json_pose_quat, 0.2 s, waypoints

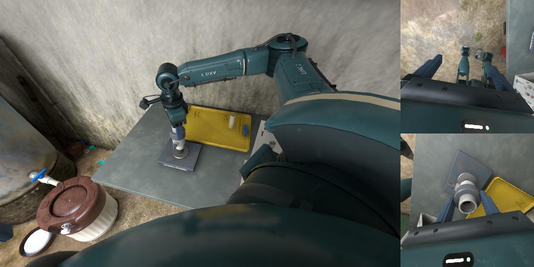R 434 -281 937, 1 -1 -100, 94 -35 1, 57. L 313 163 1097, 0 0 -100, 0 -100 0, 110. Base. Head -45 46. Camera 86 -57 1341, 49 -49 -72, -71 -71 0
{"right": {"position": [0.434, -0.281, 0.937], "rotation": [0.007, 0.821, 0.571, -0.001], "gripper": 0.057}, "left": {"position": [0.313, 0.163, 1.097], "rotation": [0.001, 1.000, 0.000, 0.000], "gripper": 0.110}, "base": [0.000, 0.000, 0.000], "head": [-0.784, 0.804]}

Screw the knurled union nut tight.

{"right": {"rotation": [0.007, 0.842, 0.540, -0.001], "gripper": 0.047}, "left": {"position": [0.313, 0.163, 1.096]}}
